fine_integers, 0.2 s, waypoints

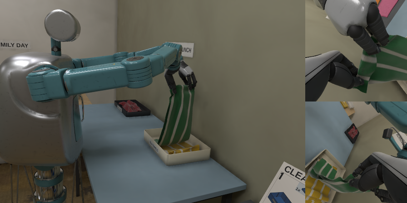R 576 13 331, 33 0 -94, 2 100 0, 0, tips 13 38 124, 19 51 125, 1 51 127. L 677 55 342, 43 15 -89, -34 94 0, 0, tips 15 -36 126, 20 -52 126, 4 -50 125. Base. Camera 223 -1057 551, 22 94 -24, 97 -22 5
57618,1346,33128,249,28051,-27,0,1305,3754,12432,1930,5121,12497,120,5050,12684,67706,5529,34231,-4599,26361,1049,0,1537,-3602,12558,2043,-5189,12605,373,-4979,12550,0,0,0

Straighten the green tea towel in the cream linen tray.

57641,759,32085,244,28193,-24,0,1835,6422,11275,1959,3618,11797,459,3828,12014,67790,4611,33319,-4596,26360,1055,0,1882,-6787,11173,1922,-3075,11608,483,-3997,12009,-9,3,4
